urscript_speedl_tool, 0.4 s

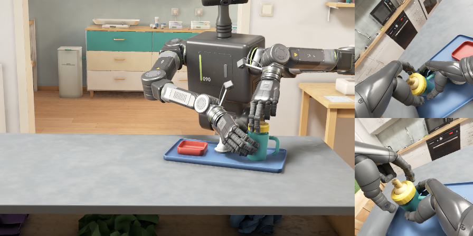R 253 473 1555, 85 47 -24, -28 0 -96, 53, tips 15 11 124, 21 79 125, 4 80 126, -12 76 121, -27 75 109. L 257 417 1556, 1 100 1, 39 -1 92, 73, tips 15 -3 125, 24 -90 125, 7 -90 126, -10 -40 63, -22 -40 56. Base. Camera 530, 1 25 97, 100 -2 0

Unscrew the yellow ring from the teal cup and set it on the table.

speedl(in_tool([0.000, 0.000, 0.000, 0.00, 0.00, 0.00]), a=5) # right
rq_move(153) # right
set_thumb([0.000, 0.000, 0.000]) # right
set_index([0.000, 0.000, 0.000]) # right
set_middle([0.000, 0.000, 0.000]) # right
set_ring([0.000, 0.000, 0.000]) # right
set_little([0.000, 0.000, 0.000]) # right
speedl(in_tool([-0.003, -0.001, 0.000, 0.01, -0.02, 1.63]), a=5) # left
rq_move(64) # left
set_thumb([0.000, -0.004, 0.000]) # left
set_index([0.000, 0.000, 0.000]) # left
set_middle([0.000, 0.000, 0.000]) # left
set_ring([0.000, -0.001, 0.005]) # left
set_little([0.001, 0.000, 0.007]) # left
set_base([0.000, 0.000, 0.000])
